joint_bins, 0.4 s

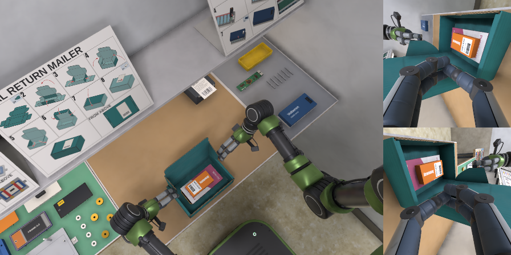R joints 9 2 94 22 -99 -96, 471 -116 957, 0 88 -47, 0 47 88, 0, tips 0 -3 144, 12 4 145, -12 2 145. L joints 9 2 95 22 -99 -96, 470 119 957, 0 -88 -47, 0 47 -88, 0, tips 0 1 143, 12 -4 145, -12 -4 145. Torso joints 757. Base. Camera 234 171 2052, 34 -23 -91, -63 -78 -4

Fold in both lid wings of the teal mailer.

151 138 122 127 114 118 191 128 78 134 128 173 132 128 179 132 151 138 122 127 114 119 188 128 180 133 128 81 132 128 80 131 128 128 128 128
